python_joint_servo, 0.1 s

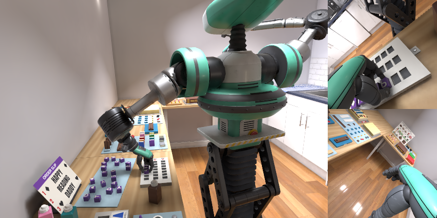R joints -3 125 28 121 105 -63 47, 412 -242 526, 0 0 -100, 100 0 0, 96, tips 15 -12 123, 21 106 124, 4 106 125, -13 107 122, -28 104 102. L joints -12 62 -18 94 97 -71 -107, 254 334 32, 0 0 -100, 25 97 0, 9, tips 15 -30 123, 16 -62 125, 7 -45 63, -10 -43 56, -22 -42 51. Torso joints 454. Base. Camera -696 509 606, 93 -28 -25, -30 -95 -5
right.servo_j([-0.058, 2.173, 0.487, 2.116, 1.829, -1.091, 0.828])
right.gripper.move(0.096)
right.move_thumb(0.015, -0.012, 0.123)
right.move_index(0.021, 0.106, 0.124)
right.move_middle(0.004, 0.106, 0.125)
right.move_ring(-0.013, 0.107, 0.122)
right.move_little(-0.028, 0.104, 0.102)
left.servo_j([-0.203, 1.085, -0.319, 1.639, 1.695, -1.233, -1.867])
left.gripper.move(0.009)
left.move_thumb(0.015, -0.030, 0.123)
left.move_index(0.016, -0.062, 0.125)
left.move_middle(0.007, -0.045, 0.063)
left.move_ring(-0.010, -0.043, 0.056)
left.move_little(-0.022, -0.042, 0.051)
torso.move(0.454)
base.move(0.000, 0.000, 0.000)

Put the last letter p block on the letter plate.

right.servo_j([-0.069, 2.185, 0.493, 2.108, 1.833, -1.087, 0.829])
left.servo_j([-0.186, 1.063, -0.337, 1.609, 1.680, -1.238, -1.884])
left.gripper.move(0.000)
left.move_thumb(0.017, -0.051, 0.116)
left.move_index(0.019, -0.041, 0.117)
left.move_middle(0.007, -0.044, 0.063)
left.move_little(-0.021, -0.041, 0.052)
